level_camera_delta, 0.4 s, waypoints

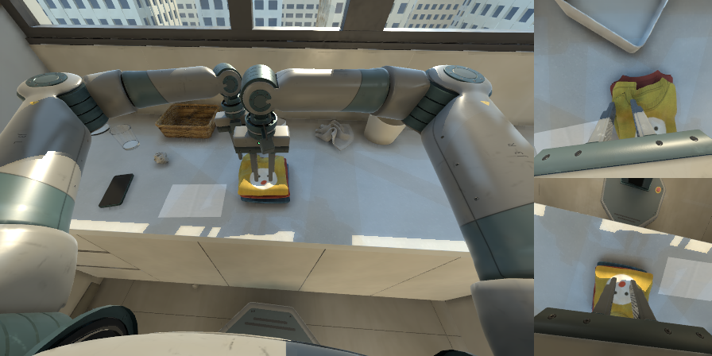R -11 397 367, 1 100 7, -100 1 -1, 31. L -76 434 511, 12 99 -2, 99 -12 1, 35. Base. Head 6 47. Camera 524, 0 74 67, 100 0 0

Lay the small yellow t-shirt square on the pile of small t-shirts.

R499500499500503500500 L499500501500503500500 B500500500
